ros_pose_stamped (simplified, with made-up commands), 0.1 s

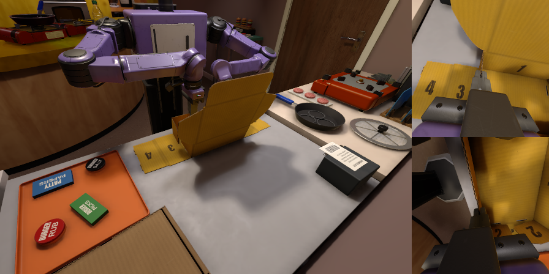R 386 -37 70, -3 1 -100, 100 3 -3, 3. L 495 119 75, 71 3 -71, 4 -100 0, 2. Base. Camera 981 -323 467, -68 40 -62, 49 87 4
right_pose: {position: {x: 0.3863, y: -0.0366, z: 0.0701}, orientation: {x: -0.695, y: -0.719, z: 0.007, w: 0.013}}
right_gripper: {position: 0.0026}
left_pose: {position: {x: 0.4946, y: 0.1186, z: 0.0750}, orientation: {x: -0.923, y: -0.018, z: -0.384, w: 0.009}}
left_gripper: {position: 0.0025}
base: {forward: 0.0000, left: 0.0000, turn_left: 0.000}

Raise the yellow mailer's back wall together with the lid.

right_pose: {position: {x: 0.3861, y: -0.0364, z: 0.0642}, orientation: {x: -0.697, y: -0.716, z: 0.010, w: 0.013}}
right_gripper: {position: 0.0004}
left_pose: {position: {x: 0.4784, y: 0.1167, z: 0.0632}, orientation: {x: -0.885, y: -0.013, z: -0.465, w: 0.008}}
left_gripper: {position: 0.0031}
